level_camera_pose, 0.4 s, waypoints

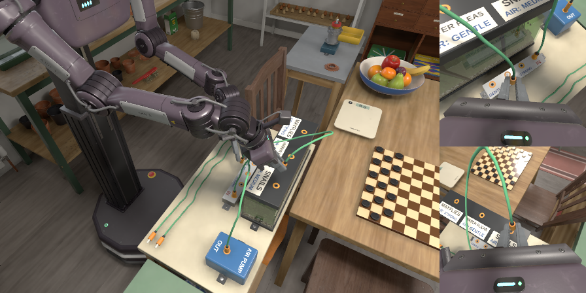R 150 583 485, 58 81 3, 6 0 -100, 12. L 65 749 658, 22 80 -56, -93 0 -37, 12. Base. Camera 835, -1 73 69, 100 1 0
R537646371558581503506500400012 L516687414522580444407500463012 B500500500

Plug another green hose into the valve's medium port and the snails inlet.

R536660374574567502503500400000 L521691411531567433409500458000
